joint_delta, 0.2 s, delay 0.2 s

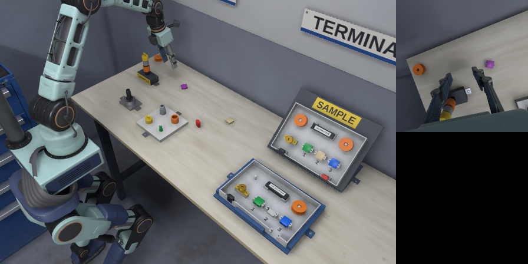R joints -14 32 -1 88 -4 46 21, 622 123 94, 24 0 -97, -9 -100 -3, 60. Torso joints 254. Base. Camera -213 -900 905, 51 51 -69, 70 -71 -1

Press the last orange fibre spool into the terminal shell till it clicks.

R442583526361475536480500 B500500500
